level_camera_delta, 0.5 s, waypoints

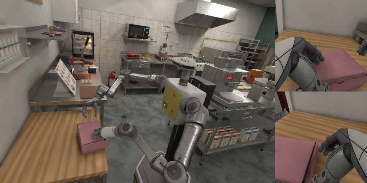R -282 673 958, 19 86 -47, -94 3 -34, 58, tips 13 14 134, 25 89 136, 7 88 136, -11 89 131. L -161 678 794, -40 67 63, 89 11 45, 55, tips 13 -15 134, 25 -87 135, 7 -87 135, -11 -100 132. Base. Camera 785, 5 40 91, 99 -13 0

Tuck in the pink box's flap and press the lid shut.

R502452532526495531490t501505500i500496500m500496499r500496500 L501514501500500500499t500500500i500500500m500500500r498505499 B500500500
